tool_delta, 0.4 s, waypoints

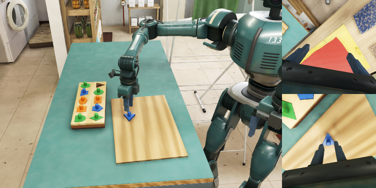R -54 688 994, -1 100 1, 36 -1 93, 30. L 360 516 570, 0 100 0, 69 0 -73, 110. Base. Camera 755, 0 53 85, 100 0 0

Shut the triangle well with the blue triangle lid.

R496498511500500500500 L500500500 B500500500
